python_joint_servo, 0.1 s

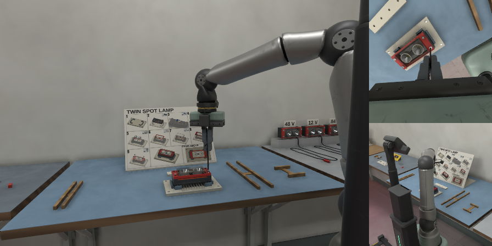R joints -22 5 24 101 -2 75 -104, 344 295 144, 0 0 -100, -49 -87 0, 4. Torso joints 279. Base. Camera -338 483 318, 98 -16 -13, -16 -99 -3
arm.servo_j([-0.385, 0.082, 0.411, 1.760, -0.034, 1.308, -1.823])
arm.gripper.move(0.004)
torso.move(0.279)
base.move(0.000, 0.000, 0.000)

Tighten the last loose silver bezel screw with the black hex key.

arm.servo_j([-0.362, 0.083, 0.437, 1.761, -0.037, 1.306, -2.291])
arm.gripper.move(0.000)
